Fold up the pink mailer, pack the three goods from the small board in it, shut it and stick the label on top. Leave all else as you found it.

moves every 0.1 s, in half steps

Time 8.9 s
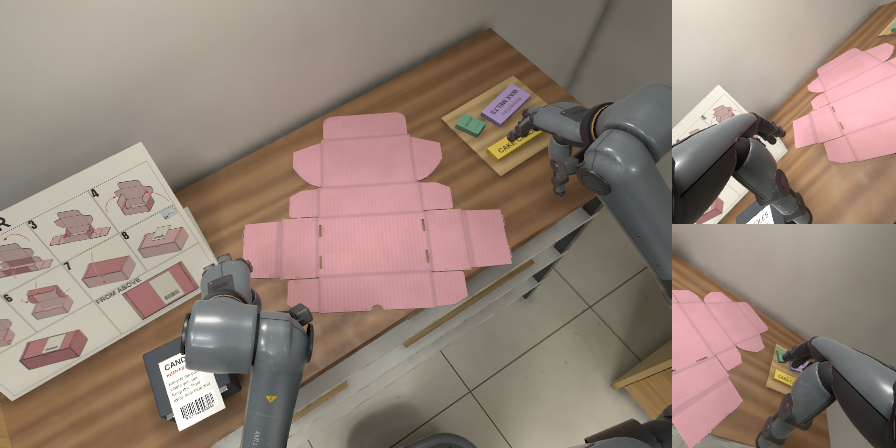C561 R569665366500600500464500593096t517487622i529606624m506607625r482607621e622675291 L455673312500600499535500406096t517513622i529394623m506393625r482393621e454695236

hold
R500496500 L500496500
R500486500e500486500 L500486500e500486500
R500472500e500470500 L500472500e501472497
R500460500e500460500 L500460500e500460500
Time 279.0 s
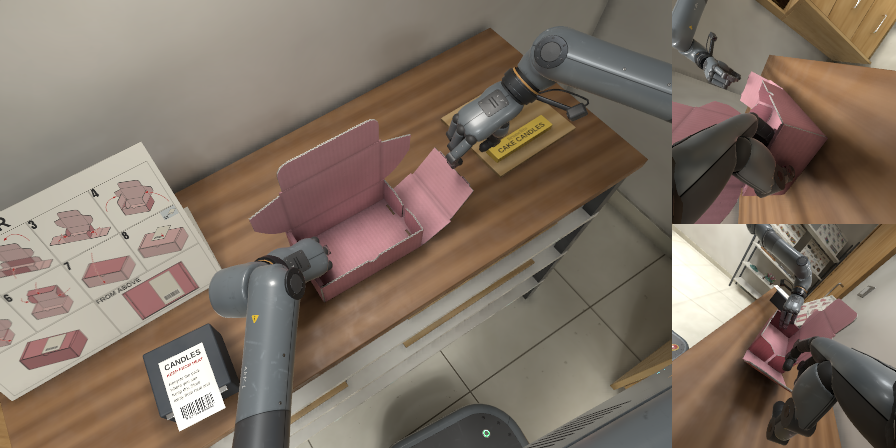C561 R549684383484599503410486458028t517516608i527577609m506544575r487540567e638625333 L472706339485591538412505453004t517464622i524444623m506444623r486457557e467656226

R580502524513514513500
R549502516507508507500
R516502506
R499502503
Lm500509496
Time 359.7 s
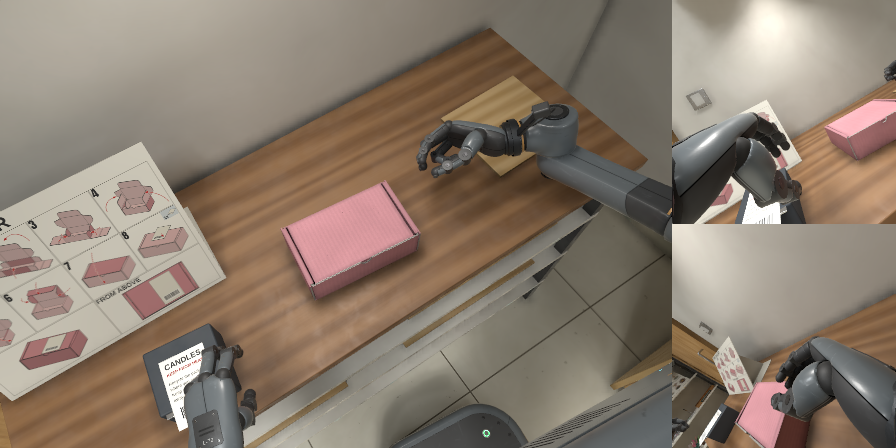C561 R529679375426515435436512576016t517531624i525563624m506563624r487540567e625651316 L452677283502584554536550421046t517485623i526422625m506422625r487460566e493626163

L446500428517502501500e618554521
L442498421519502500500e575536523
L435496418522502500500
L433496419523502502500
L443496430520502501500
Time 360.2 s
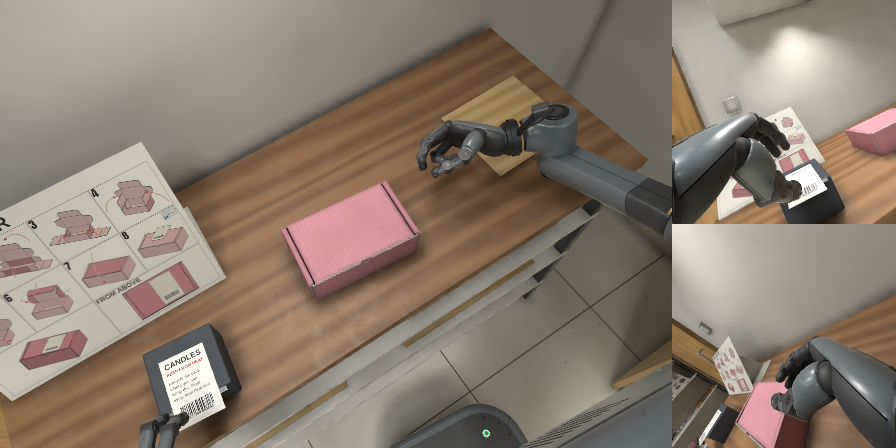C561 R529679375426515435436512576016t517531624i525563624m506563624r487540567e625651316 L435675261502572569534565432046t517485623i526422625m506422625r487460566e513637168

L468498461
L489498490
hold
L501500502
hold
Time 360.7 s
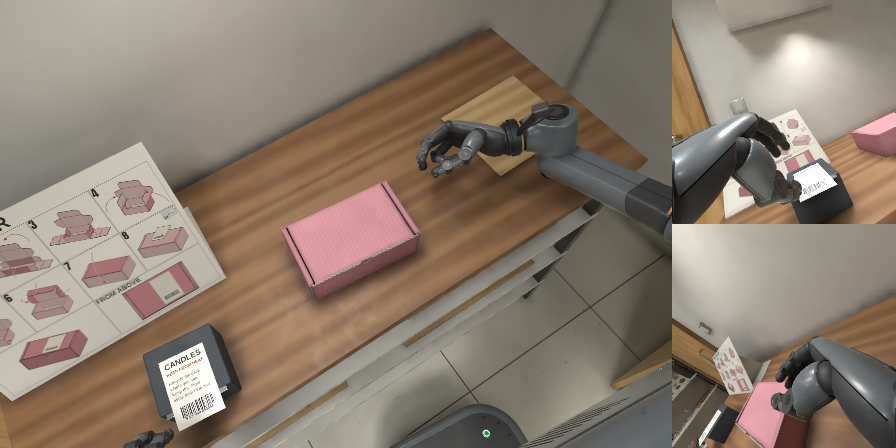C561 R529679375426515435436512576016t517531624i525563624m506563624r487540567e625651316 L433675259502570571534567433046t517484623i526422625m506422625r487460566e512637169

hold
R498498501
R496490505507502503500
R490478511516504506500
R486464516523506509500e504492507
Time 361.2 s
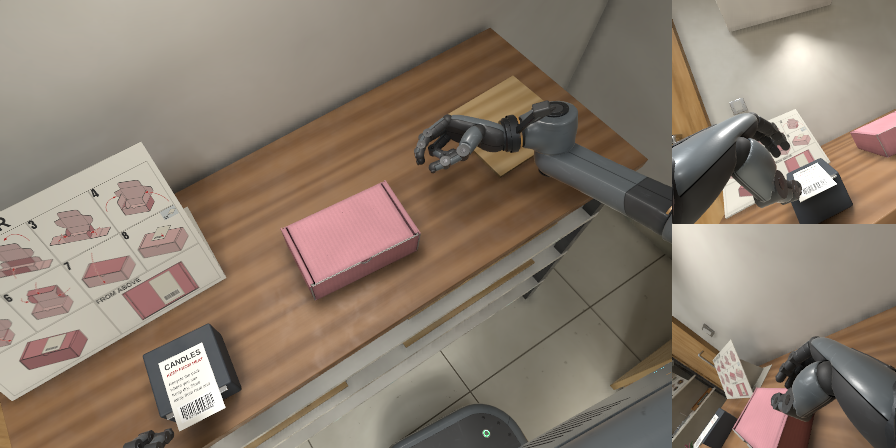C561 R528676377424517437437504578016t517531624i525563624m506563624r487540567e625651316 L433675259502570571534566433046t517484623i526422625m506422625r487460566e512637169

R481448522529508512500e510488512
R477438524536510512500e510488512
R474430526542514513500e509488511
R471420528546516516500e510486512
R470418527548518514500e511486514
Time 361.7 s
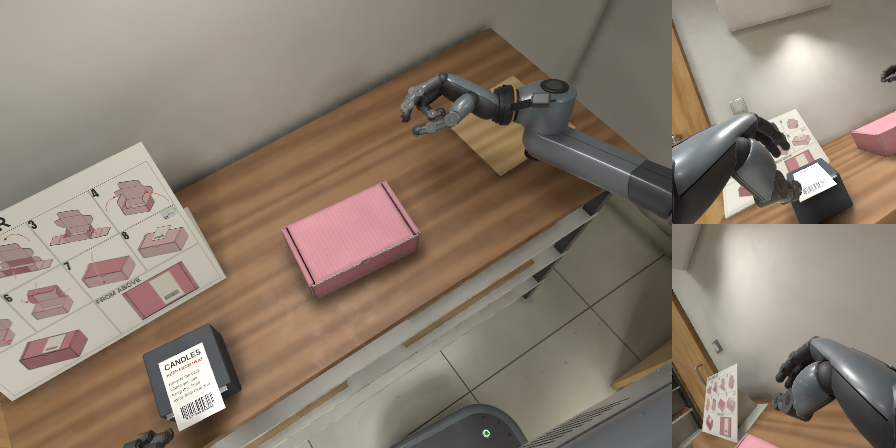C561 R520657385414527456449466579016t517531624i525563624m506563624r487540567e627647319 L433675259502570571534566433046t517485623i526422625m506422625r487460566e512637169

R468418523547522510500e513484513
R468422523544526505500e511482514
R469434525541530497500e510480515
R469450522538530489500e509480518
R470466517532528479500e509480518
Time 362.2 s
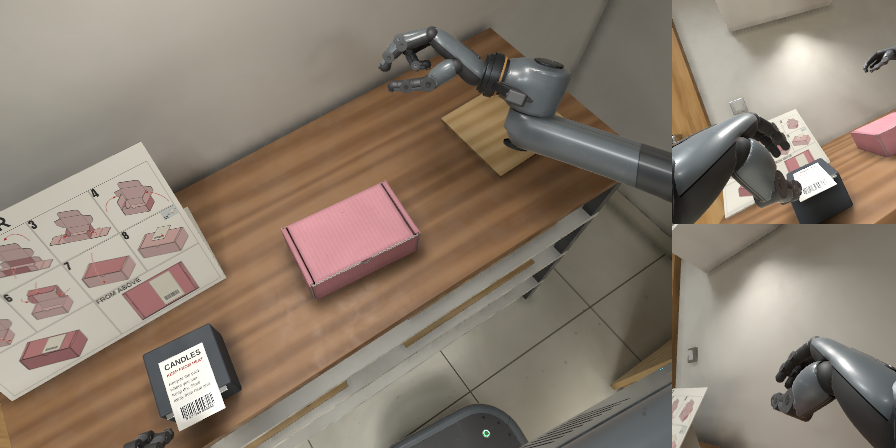C561 R511640393409541492465437569016t517531624i525563624m506563624r487540567e630642324 L433675259502570571534567433046t517484623i526422625m506422625r487460566e512637169

R473486506527524468500e506480517
R475508495522518460500e505480516
R482528488517514453500e503482515
R488548474511506443500e501482516
R498552471508502442500e498484516
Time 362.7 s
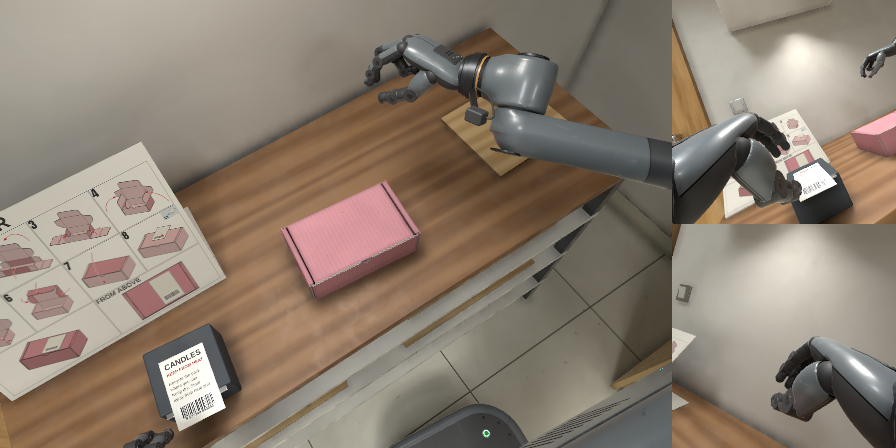C561 R507647390434574511447444564016t517531624i525563624m506563624r487540567e631637329 L433675259502570571534566433046t517484623i526422625m506422625r487460566e512637169

R507554462506496443500e498484516
R514554455505488445500e497484514
R520546449503482446500e497484514
R523542447502480451500e497484514
R523534451501480457500e498486511
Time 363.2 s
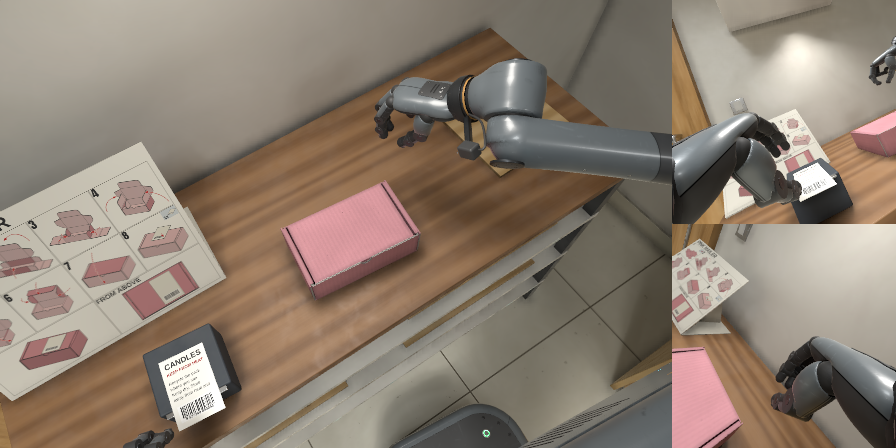C561 R514662377476597509418474552016t517531624i525563624m506563624r487540567e631633332 L433675259502570571534566433046t517485623i526422625m506422625r487460566e512637169

R524528456499480462500e497488509
R521522463499482469500e498492508
R516514473500486478500e497494507
R511508483499490487500e498496504
R506504494498496494500
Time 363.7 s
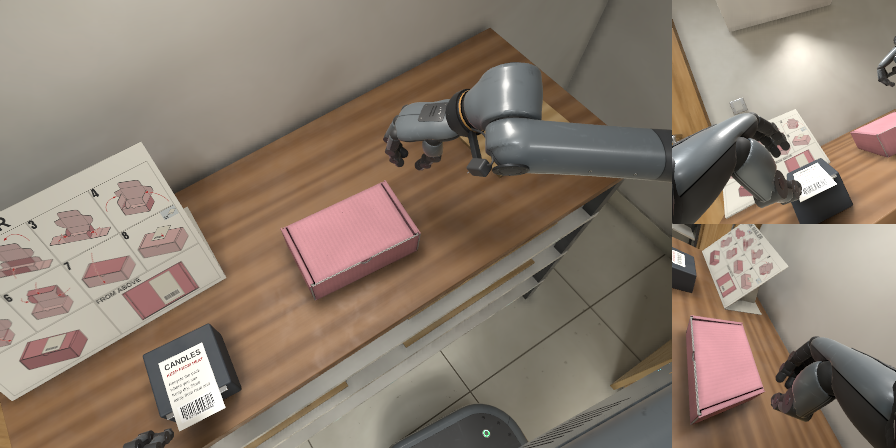C561 R519667369496600508409493540016t517531624i525563624m506563624r487540567e630631334 L433675259502570571534566433046t517484623i526422625m506422625r487460566e512637169

R502500499
hold
hold
L504524507510500505500t500497500i500503500m500504500
L509548513520502509500t500495500i500505500m500505500
L511554521523502509500i500505500m500506500
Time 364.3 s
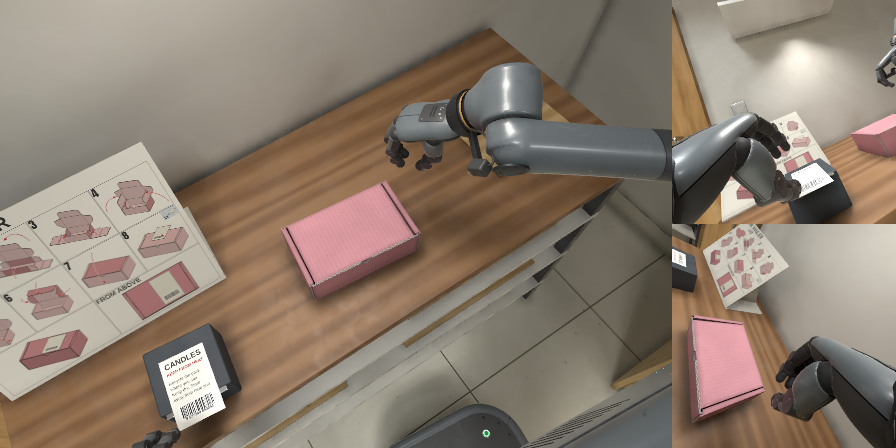C561 R519666369496600508409493540016t517531624i525563624m506563624r487540567e630631334 L434680260500565576531573439041t517482623i526425625m506425625r487460566e513642174

L511554521521500510500t500496500i500505500e501536538
L510556520522500512500t500496500e487526528
L509554518521502510500t500494499i500503499m500504499e481526529
L505546523517502508500t499500500i500501500m500501500e479524530
L500536526512500507500t500497500i500502500m500502500e476518525
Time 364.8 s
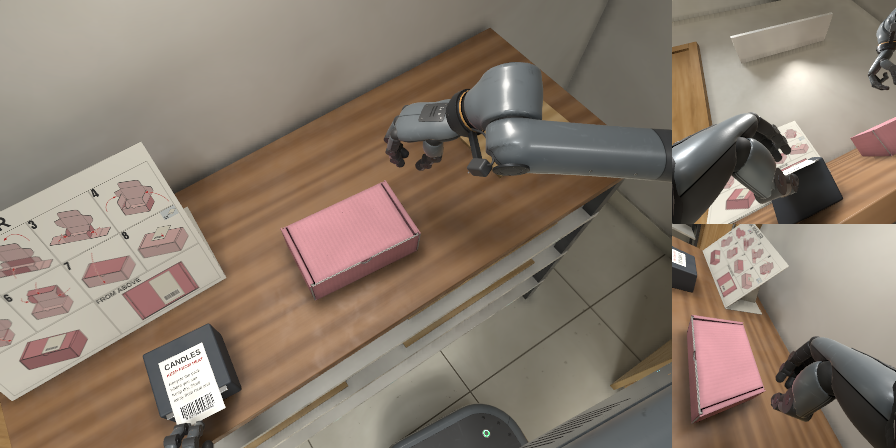C561 R519666369496600508409493540016t517531624i525563624m506563624r487540567e630631334 L437693267495547588523586455029t517476623i526430624m506431624r487460566e510651184

L495520525508500505500t500501500i500499500m500499500e478512517
L494510523t500501500i500499500m500499500
L491504520
L491502520
L490500521
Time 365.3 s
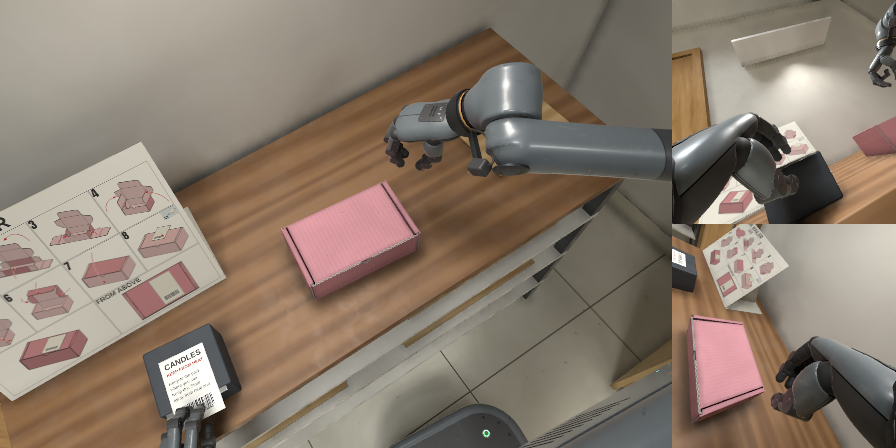C561 R519666369496600508409493540016t517531624i525563624m506563624r487540567e630631334 L435696273494544590521588458031t517477623i526429624m506430625r487460566e506654187

L490500518
L495500510
hold
hold
L500500500
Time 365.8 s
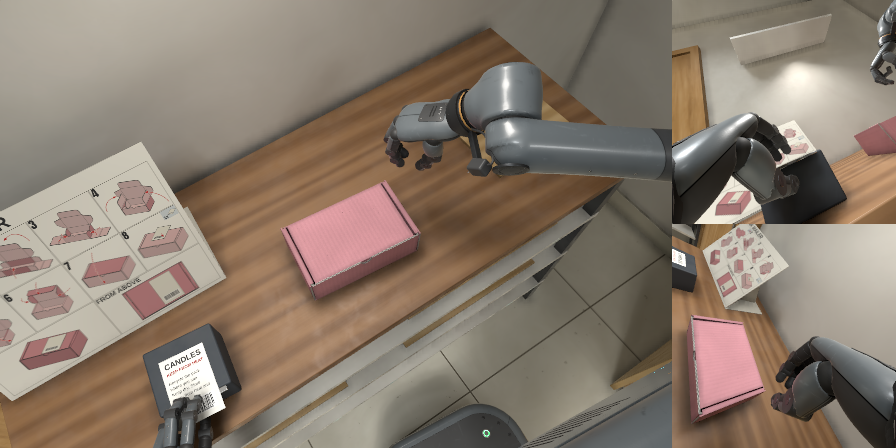C561 R519667369496600508409493540016t517531624i525563624m506563624r487540567e630631334 L433696276495544589521588458031t517477623i526429624m506430625r487460566e504655189

Lt500498500i500502500m500503500
Lt500496500i500504500m500505500
Li500504500m500505500
Lt500497500i500504500m500505500
Lt500497500i500504500m500505500
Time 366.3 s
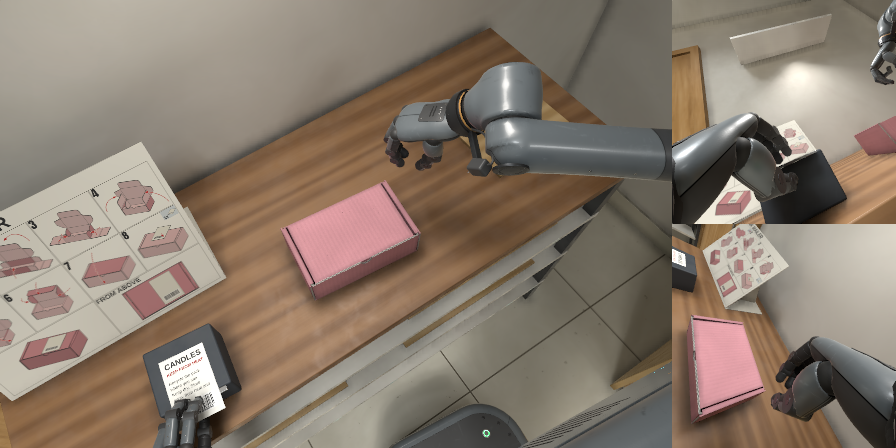C561 R519667369496600508409493540016t517531624i525563624m506563624r487540567e630631334 L433697276494544589521588458023t517474623i525434624m506435625r487460566e504655189

Lt500497500i500504500m500505500
Lt500497500i500505500m500505500
Lt500497500i500505500m500505500
Lt500497500i500505500m500500499
Lt500496500i500505500m500500499
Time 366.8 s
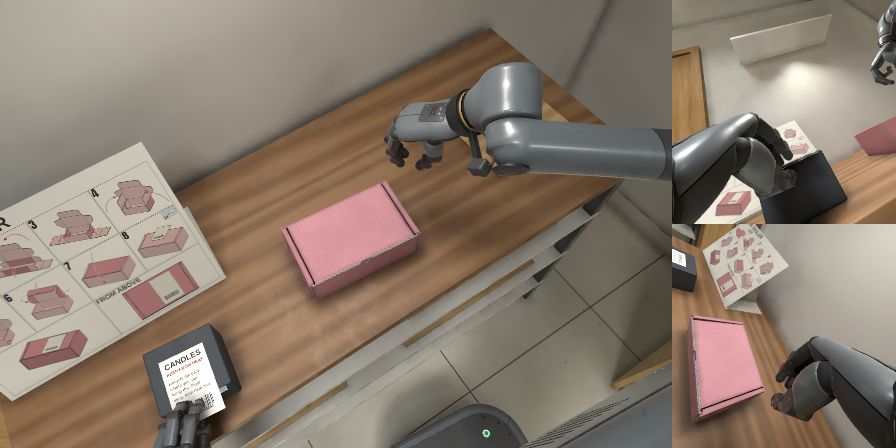C561 R519666369496600508409493540016t517531624i525563624m506563624r487540567e630631334 L433696276494544589521588458013t517469623i525441625m506440625r487460566e504655189

Li500505500
Lt500496500i500505500
Lt500496500i500500499
Li500499499
Lt500496500
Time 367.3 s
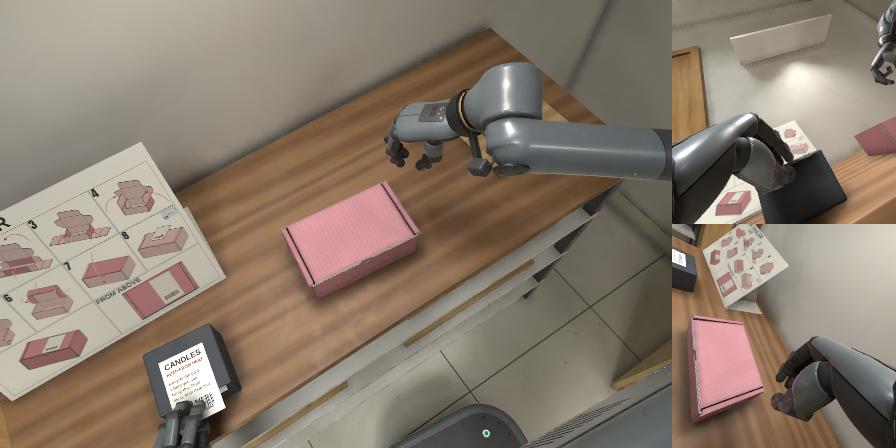C561 R519666369496600508409493540016t517531624i525563624m506563624r487540567e630631334 L433696276494544589521588458006t517464623i524443624m506439625r487460566e504655189

hold
Lt500497500i500499500
Lt500497500
Lt500497500
Lt500495498i500503499m500503499
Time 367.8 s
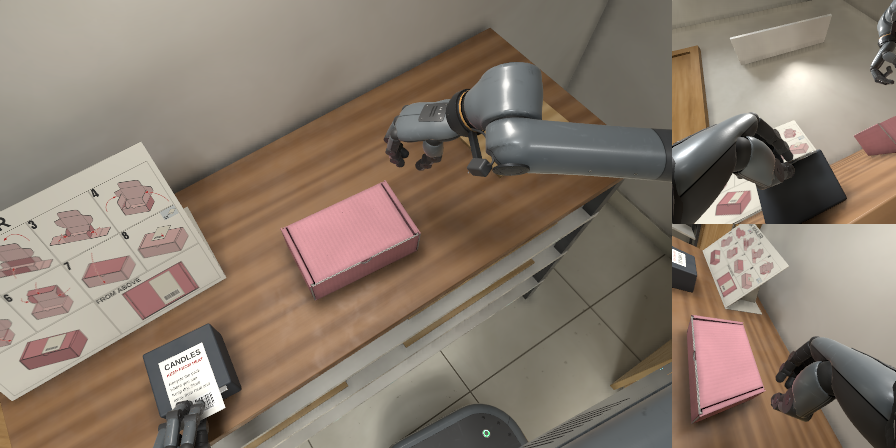C561 R519666369496600508409493540016t517531624i525563624m506563624r487540567e630631334 L433696276494544589521588458003t517460623i525442624m506439625r487460566e504655189

Lt501489495i499506498m500507497r500500497
Lt502484493i499509497m500510496
Lt502486494r500500497
Li499509497r500500497
Lr500500497
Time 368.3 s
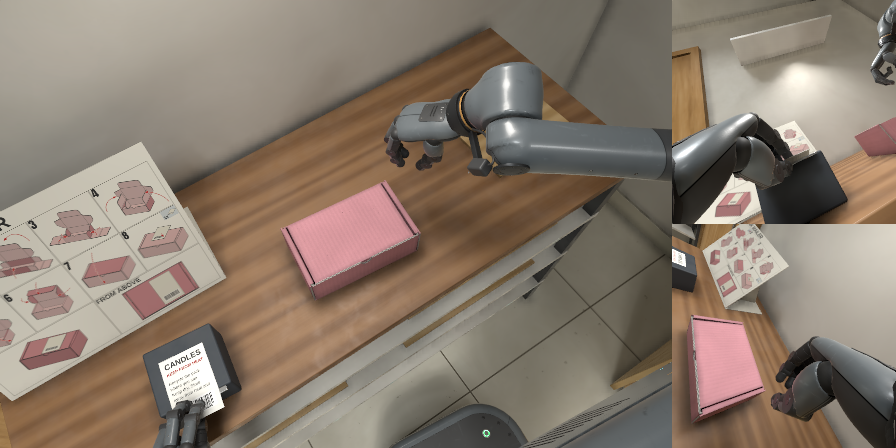C561 R519666369496600508409493540016t517531624i525563624m506563624r487540567e630631334 L433696276494544590521588458000t517456622i524443624m506440624r487460563e504655189

Lr500500497
Lr500500497
Lt502488495
Lr500499498
Lr500499498
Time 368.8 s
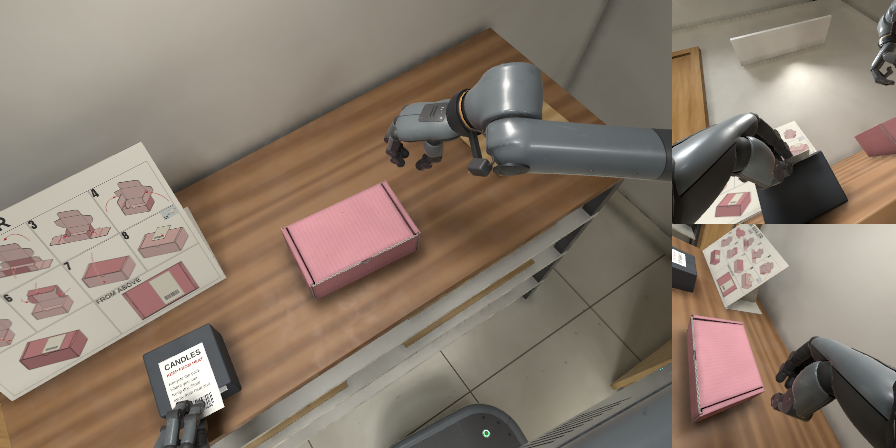C561 R519667369496600508409493540016t517531624i525563624m506563624r487540567e630631334 L433696276494544590521588458000t517456622i524443624m506440624r487459558e504655189

L501502497
L503492493
L504482488r500499499
L509464480
L513448475i499509496
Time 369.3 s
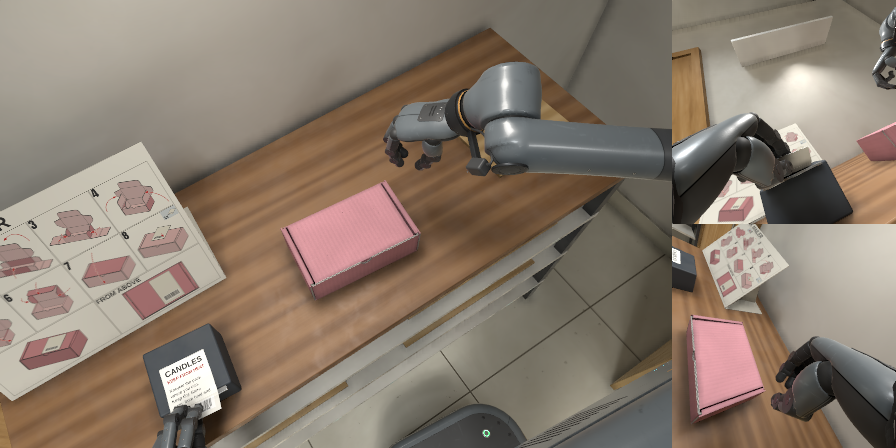C561 R519667369496600508409493540016t517531624i525563624m506563624r487540567e630631334 L434690273494545589521588457000t517455621i524444624m506443623r486458556e506653186

L512438478
L511430483
L514422496
L522420512
L539448542
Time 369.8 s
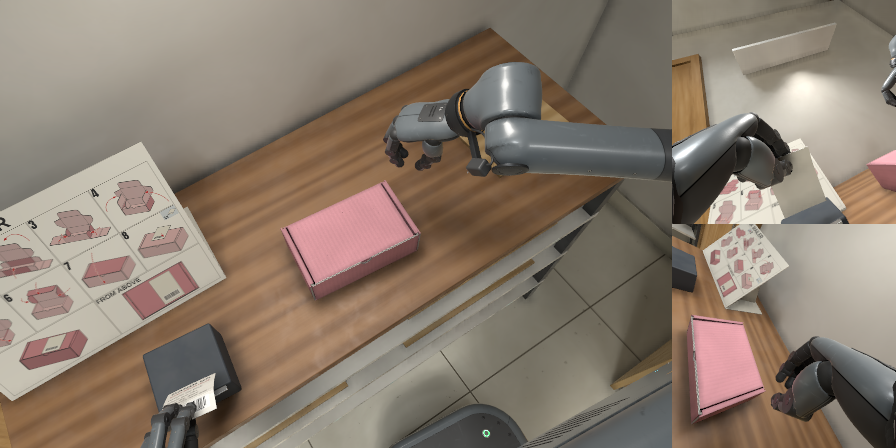C561 R519667369496600508409493540016t517531624i525563624m506563624r487540567e630631334 L439671273494545589521588457000t517456621i524444624m506443623r486458556e513645177

L556480571503500501500e521506510
L563498586e512508511
L564504587e505510511
L564504585e499512513
L563502583e494514516
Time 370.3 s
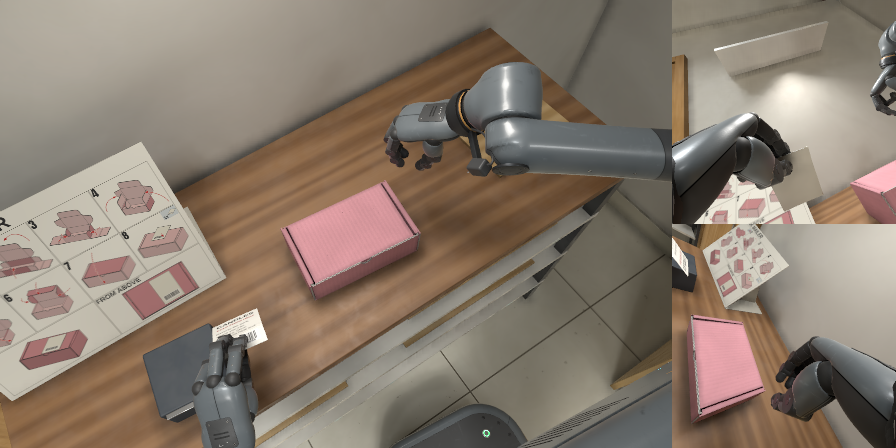C561 R519667369496600508409493540016t517531624i525563624m506563624r487540567e630631334 L456670296494544590521588458000t517456621i524444624m506443623r486458556e516647180

L564502585501500502500e494518523
L564502585e492522529
L564502585e500526536
L563504586502502499500e514530551
L562504584e527530561
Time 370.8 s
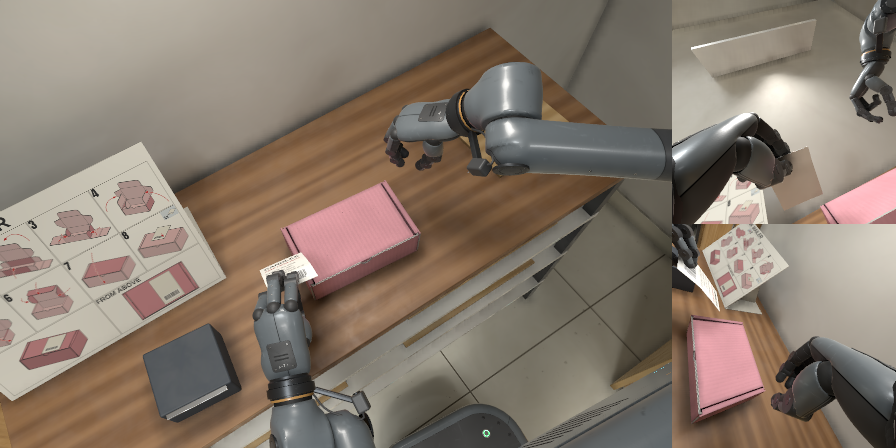C561 R519666369496600508409493540016t517531624i525563624m506563624r487540567e630631334 L474671320494542590520589460000t517456621i524444624m506443623r486458556e516654189

L564504585500500500500e532526565
L564504585e532522565
L563504586500500500500e524520563
L563502586e515518564
L558502579e514512558
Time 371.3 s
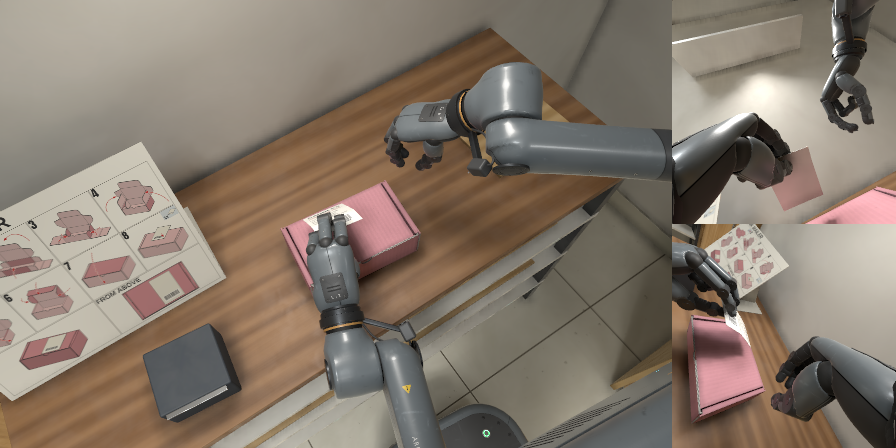C561 R519667369496600508409493540016t517531624i525563624m506563624r487540567e630631334 L491672344494542591520590460000t517456621i524444624m506443623r486458556e524660208

L537502545
L513500513
hold
hold
hold
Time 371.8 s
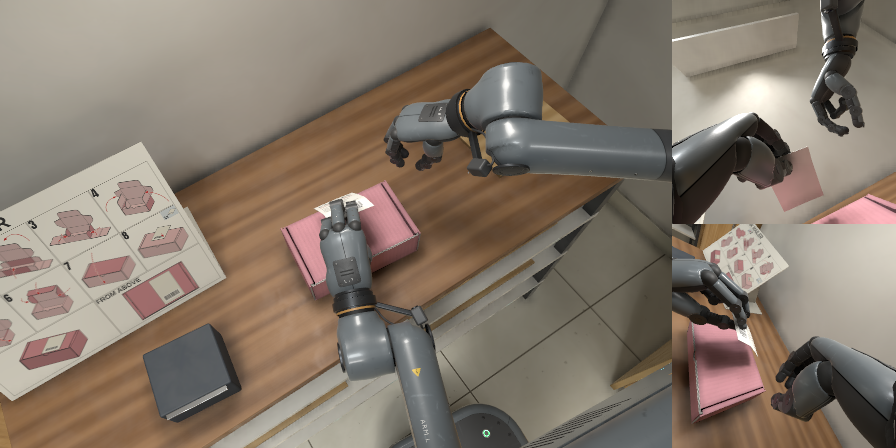C561 R519666369496600508409493540016t517531624i525563624m506563624r487540567e630631334 L494672348494542591520589460000t517456621i524444624m506443623r486458556e525661212

hold
R472512494494512494500 L500516504501500502500
R444522486489524490500 L500530504e484506505
R429524482488530489500 L499536506e479508504
R429526482488530489500 L499534506502500499500t502489496i499510496r500499500e481506503
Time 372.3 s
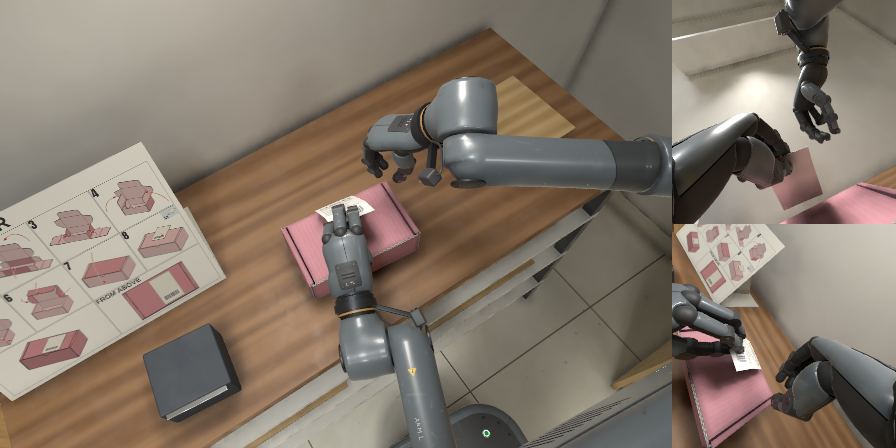C561 R508671366504600500417503556016t517531624i525563624m506563624r487540567e617635335 L494678349494541591519590461000t517456621i524444624m506443623r486458556e523662213

R434526483488528489500 L503526498503500501500e486502500
R441528483489526490500 L508522487504500502500e487500492
R451534484493518493500 L510522486504500502500e487502492
R461542480495510496500 L506524487504500502500
R469544482 L505524490506502501500
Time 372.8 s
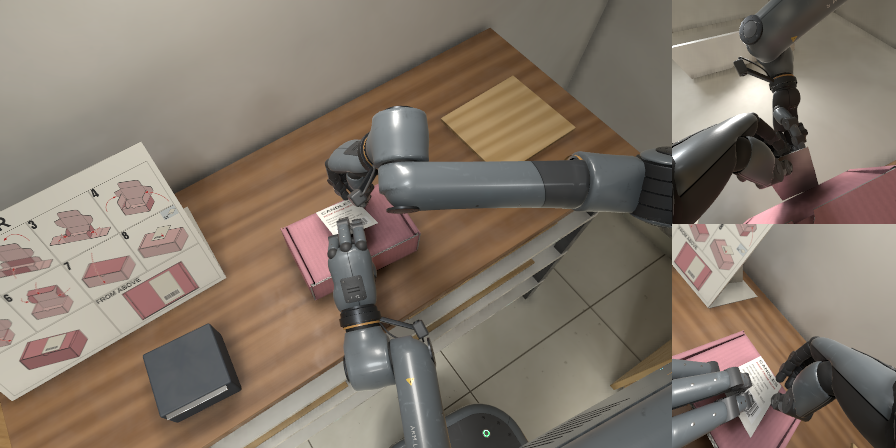C561 R494681361510599490429514569016t517531624i525563624m506563624r487540567e597638334 L496685346493538592518592464000t517456622i524444624m506443623r486457556e519662212

R476546482 L505522490507502503500
R483542485 L505520492505500504500
R490538488 L504518495
R496528493 L502510496503500501500
R500524496
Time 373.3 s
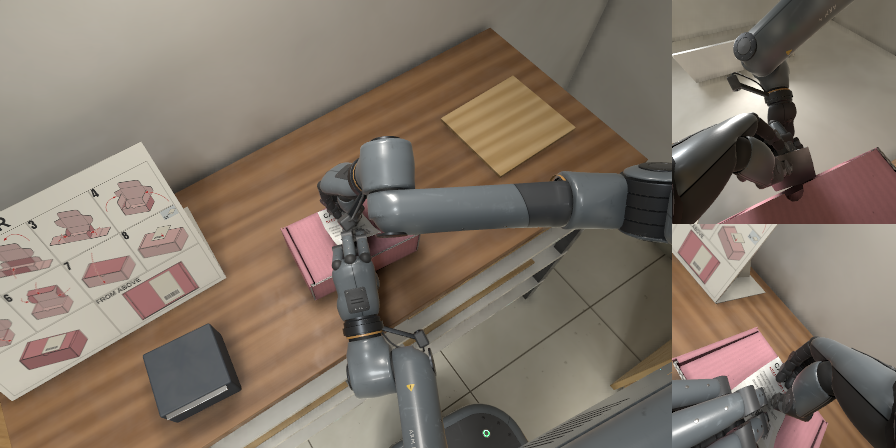C561 R491690358510599491429514569016t517531624i525563624m506563624r487540567e593641331 L497689344493534594516593467000t517456622i524444624m506443623r486457556e517663212

R501522497 L498500501500500500500
R503524498 L499496503
R505524497
hold
Rt501502500 Lm500502499
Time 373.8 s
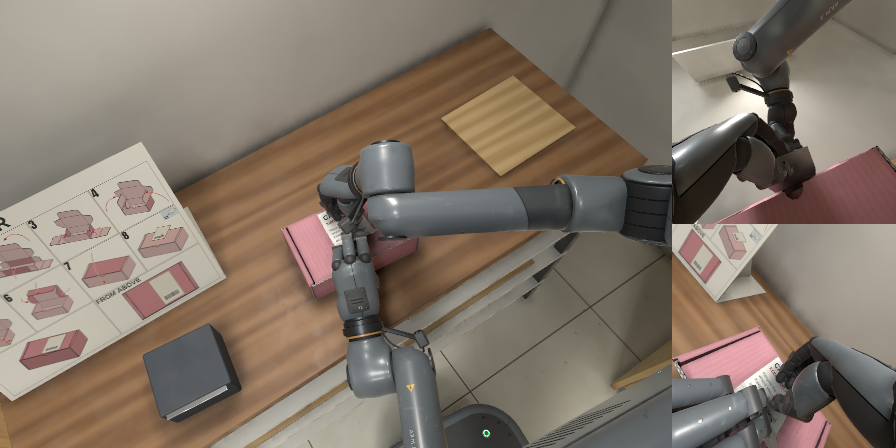C561 R490691357509599491428513568017t516530624i525562624m506563624r487540567e593642330 L497689344492535594516593467000t517459623i524444624m506446623r486457556e517663212

Ri500502501 L501496502
Rt502502500 Lt502489496i499507497m500501499
R504520500 Lt501496499i500502499m500501500
R504518500 Lt500501500i500499500m500499500
Rt502503500i500503501 Li500498500
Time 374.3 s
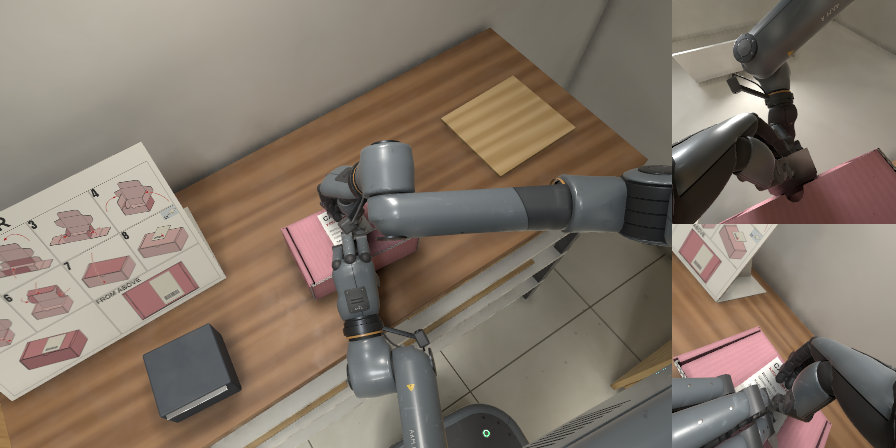C561 R490692357509599491428513568016t516530624i525562624m506563624r487540567e593642330 L497689344492534594516593467002t515463624i524443624m506445623r486457556e517663212

Lt501499499i500498500m500497500
L503504493t501499499i500498500m500497500
Rt502502499 L506504487t501504499i500495500m500494500r500501502
Ri500504501 L506504484t502505499m500495501r500501505
Ri500505502 L508502483t502504499r500501505
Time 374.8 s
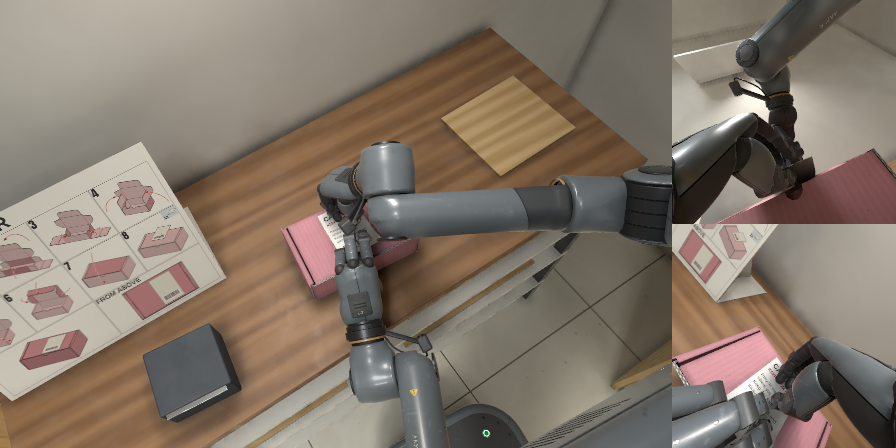C561 R490692357509599491428513568012t518532623i525560624m506562624r487540567e593642330 L498689342492534594516593468016t515471624i525438624m506439623r487458560e518662210

L509502480t503501499i500499501m500498502r500501505
Ri501508502 L509504480r500501505
Rt499499501i501510503 L510502479t502498500m500499501r500501504
Rt499498501i501512503m500503502 L511502476r500501503
Ri501513503m500504502 L511502474t503496500
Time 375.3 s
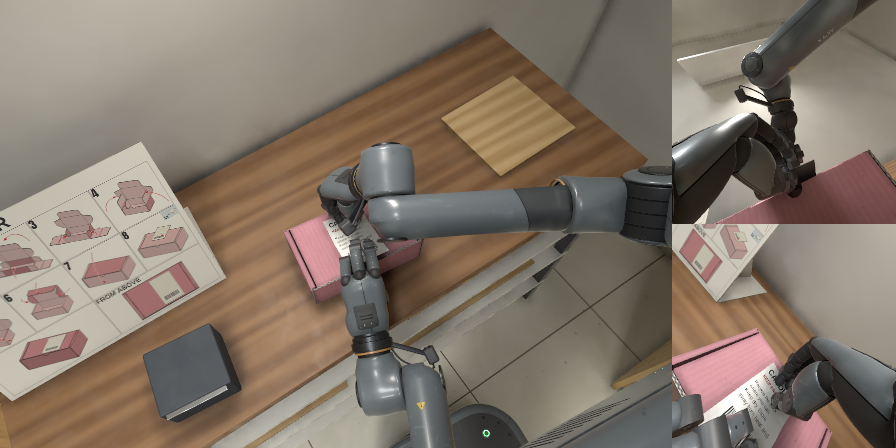C561 R490692357509599491428513568011t518531624i524557623m506560623r487540567e593642330 L500689337492534594516593468020t516473624i525437625m506437625r487460566e519661206

Rt499499500i501515503m500505502 L511500474t503495499
Ri501515504m500506503 L507500481
Ri501515503 Lt502496499
Ri501515503 L501504497
Ri501515503
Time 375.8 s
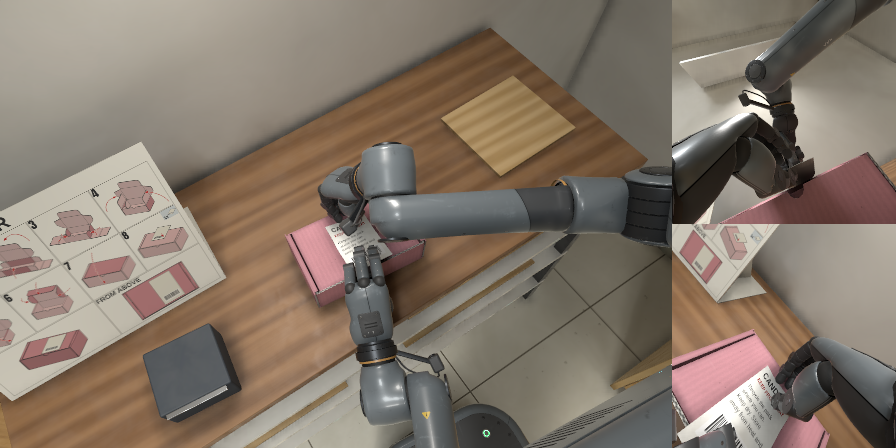C561 R491692357509599491428513568014t517531624i525561624m506562625r487540567e593642330 L502689334492533594516593468016t518470623i525437625m506437625r487460566e520660204

Ri501515503m500504502 Lt501497499
Ri501515503m500505502 Lt500499500i500503500m500503500
Ri501516503 L498504504t499500500i499506500m500505500
Rm500504501 L494504509t499502501m500506500
L494504509i499506500m500506500
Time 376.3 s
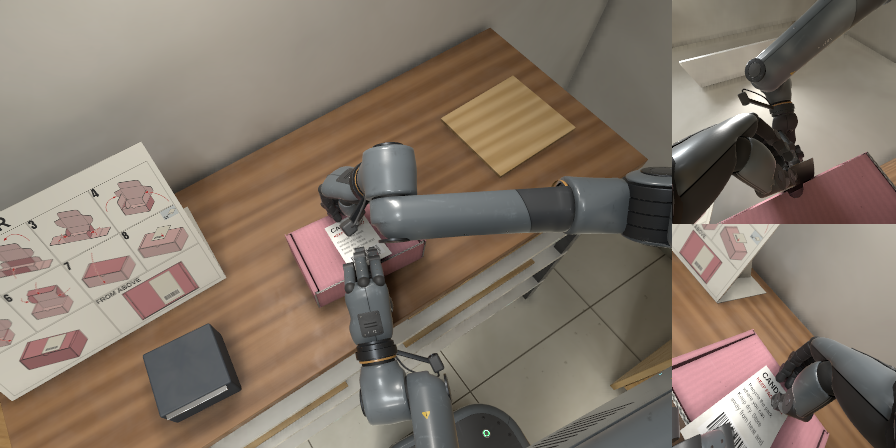C561 R491691357509599491428512569017t517531624i525563625m506564625r487540567e594642330 L502689335493534594516593468011t517470624i524442625m506442625r487460566e520660204

Ri501513502 Li499506500m500506500
L498502504i499506500m500506500
R502516503 Lt500494499i500502499m500501499
R504506507m500502501 Lt501487496i500504497m500502497r500500498
R508494512 Lt502481494i500507496m500505496r500500497
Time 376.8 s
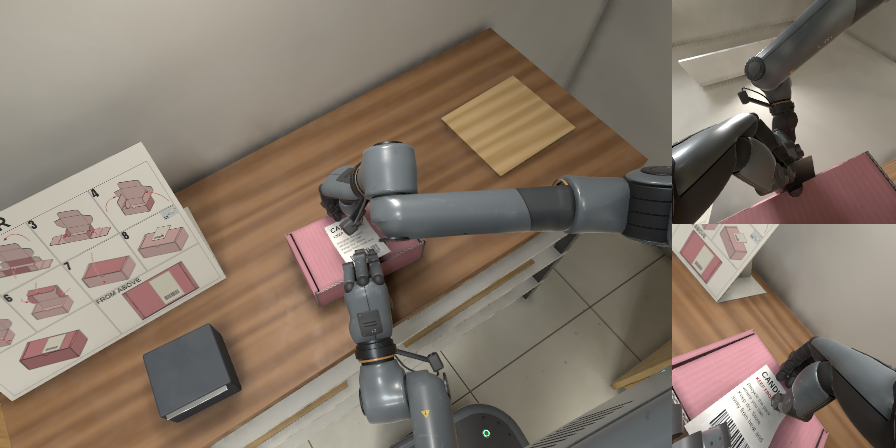C561 R491691357509599491428513568020t517531624i525567626m506566626r487540567e594642330 L501689335493534594516593467000t517464622i524449625m506448623r487460565e520660204

R510480515m500500499 Lt502483494i500505496m500506497r500500497
R513468513i500504500m500498499e510484515 Lt501485495i499509496m500507497r500500497
R517462511i499491498m500498499 L499490503t501487496r500500497
R519460511i499488498m500498500 L498480508497500499500i499510496r500500497
R519458511 L496478512496500498500t501486495i499510496m500507497r500500497
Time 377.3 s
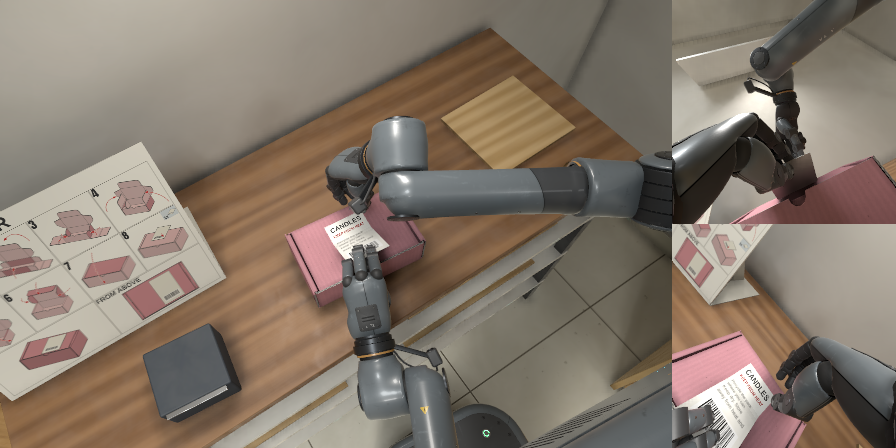C561 R495682361510599491428514569018t517530624i525566625m506563625r487540567e597639333 L501686337493535593516593466000t517461622i524449624m506449623r487460560e521660204

R519460511 L495478515496500498500
R512476507i500498500 L495478518496500498500r500499498
L493478519496500498500t502486495r500499498
R500500500 L491482520496500498500
R500500500 L490482521494500499500
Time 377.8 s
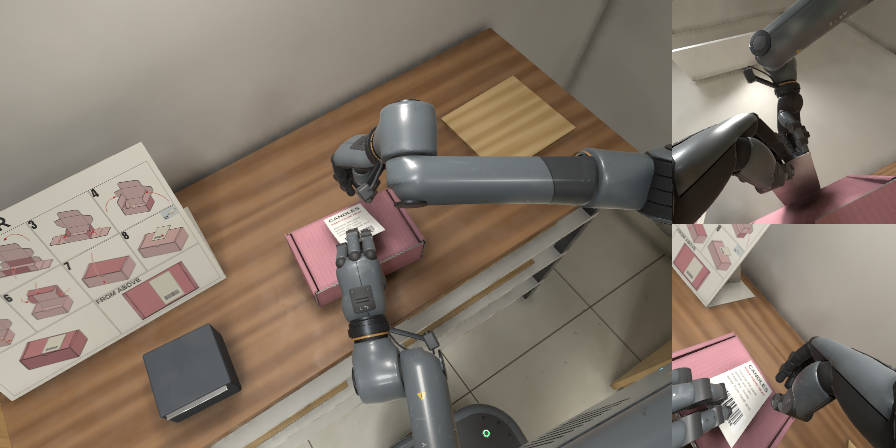C561 R497678362510599491428514569016t517530624i525563625m506563625r487540567e599638335 L499681342494539592518591463000t517461622i524449624m506450623r487459557e522660206

L489482524494500499500r500499499
L491482523496500498500e492506513
L496488512e490504507
L499496503e497502502
hold
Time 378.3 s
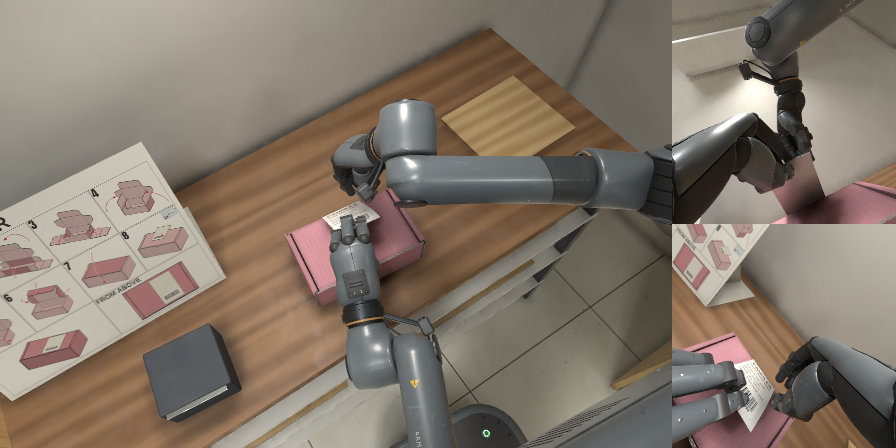C561 R498678362510599491429514569016t517530624i525563625m506563625r487540567e599638335 L497678346494541591519590460000t517461622i524449624m506450623r486458557e521661209

hold
L501500494
L503500491
L504506488503500501500
R499502498 L504514488504500502500
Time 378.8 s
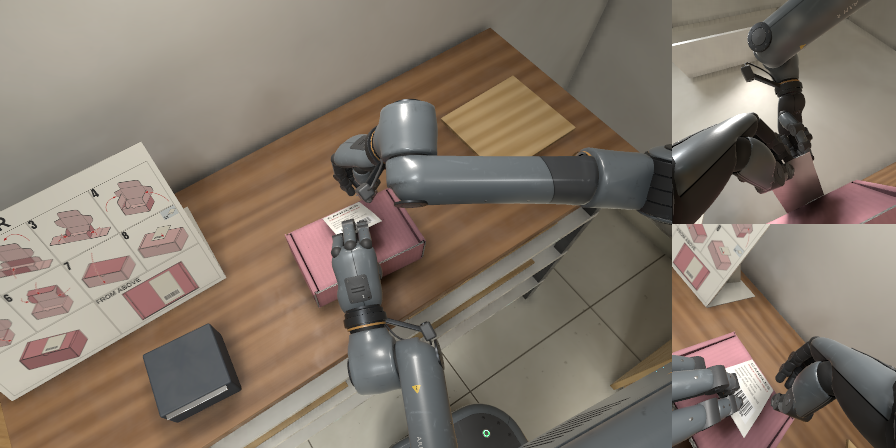C561 R498678362510599491429514569016t517530624i525563625m506563625r487540567e599638335 L498679344494540591519590461000t517461622i524449624m506450623r486458557e521661207

R493516490 L506520487504500502500
R486532483 L506522487506500501500m500507496r500499500
R484538479 L504522488506500501500
R484538479 L503520491504500502500
R489534483 L505520492504500502500
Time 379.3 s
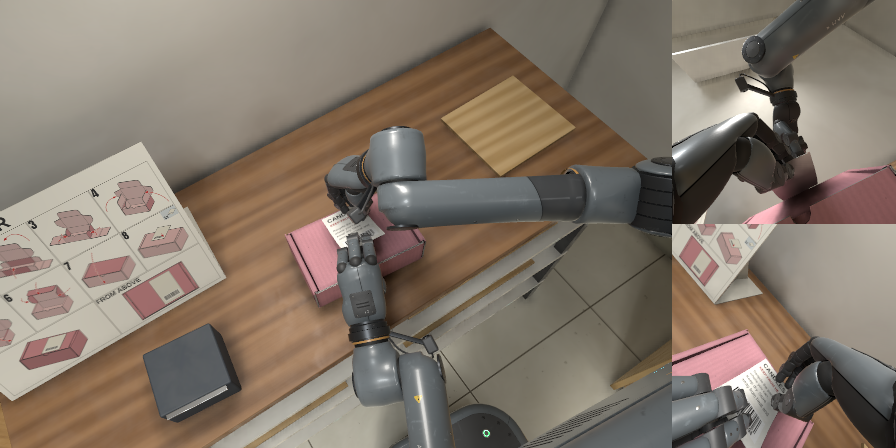C561 R494686357510599490429514569016t517530624i525563625m506563625r487540567e597641332 L499685340493536593517592465000t517461622i524449624m506450623r486457557e519661206

R492528488 L506520494504500502500
R495524492 L504518495504500502500
R500522496 L502514496
R498518497
R498518497
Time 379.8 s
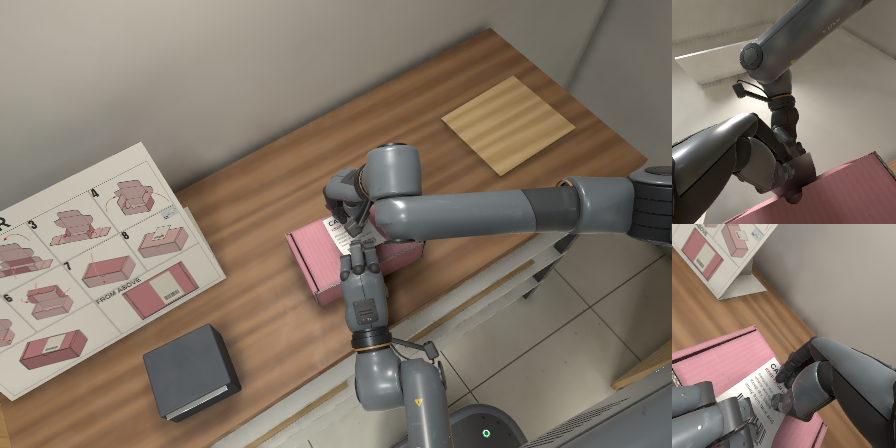C561 R493691356510599491428513569015t516530624i525561625m506563625r487540567e596643330 L500688339493534594516593467000t517461622i524449624m506450623r486457557e518661207

Ri500501500
R502514496i500502500
Rt501501500
Ri500503501m500501500
Lt501489496i499507497m500505497
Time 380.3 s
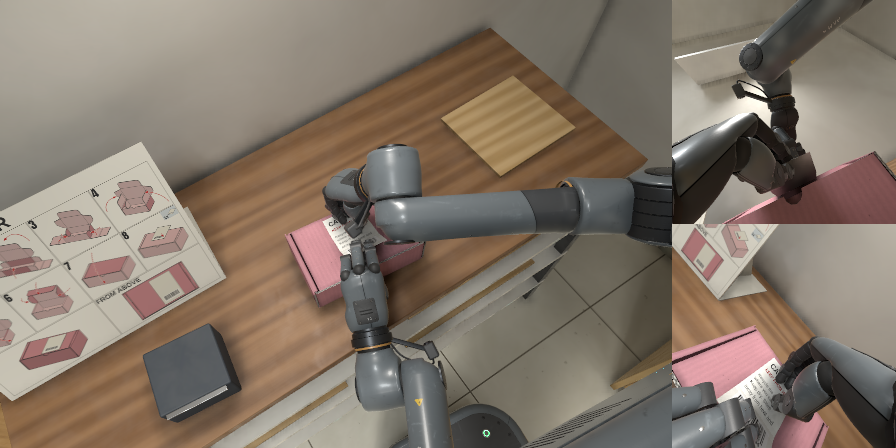C561 R493692356509599491428513569015t516530624i525561624m506562624r487540567e596643330 L500688339493534594516593467000t517462622i524449624m506450623r486457557e518661207

Ri500504501 Lt500496499i500502499m500502499
Rt501502500 Lt500501500i500499500m500499500
Lt500501500i500499500
Rt502502500 Lt500502500i500498500m500498500
Ri500505502 Lt500502500i500497500m500497500
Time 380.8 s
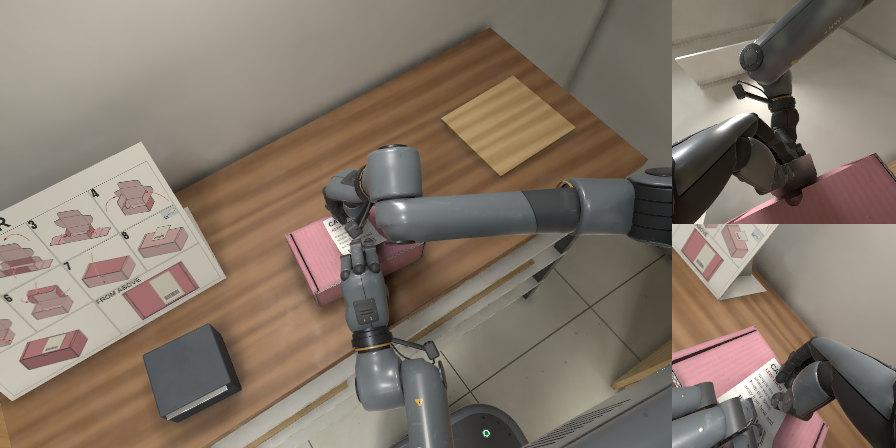C561 R493692356509599491428513569014t517532624i525561624m506563624r487540567e596643330 L500688339493534594516593467000t517464623i524447624m506448623r486457557e518661207

Rt501500500m500501501 Lt500506500i501492500m500492500r500501502
Lt500511500i501488500m500488501r500501505
Rt499499500i501506502 Lt500512500m500489501r500501505
Lt500511500m500493501r500501505
Lr500501505
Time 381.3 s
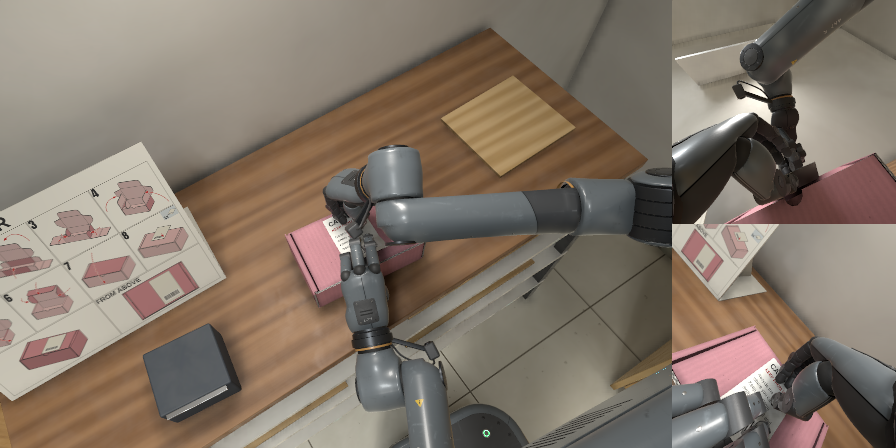C561 R493692356509599491428512569014t517531624i525561624m506563625r487540567e596643330 L500688339493534594516593467027t517478623i525435624m506435624r487459563e518661207

Ri501507502 Lr500501504
L498500501t500502501r500501503
Lt500500501
Ri501508501 L498498501t501498501
hold
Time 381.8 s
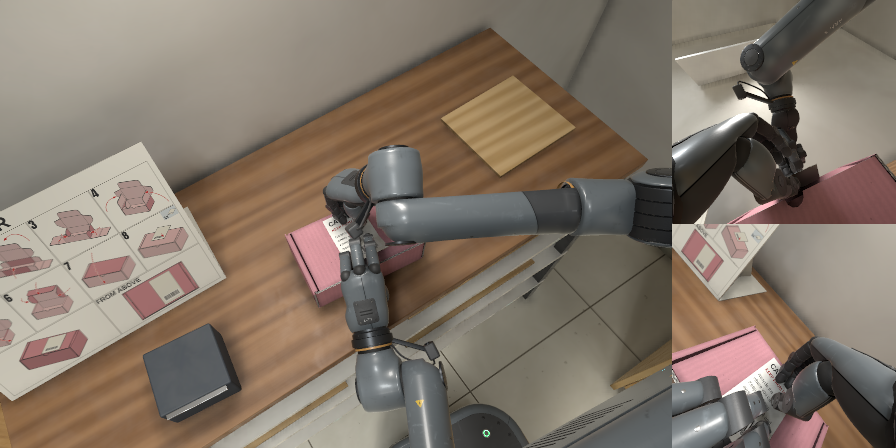C561 R493692356509599491428512569015t517531624i525562624m506563624r487540567e596643330 L500687339492534594516593467028t517479624i525434624m506435624r487460567e518661206

Ri501508501 Lt501497500
Ri501508502 L499502503t500497500
Lt500497500
Ri501509502 Lt500497500
Rm500501501 L501500494
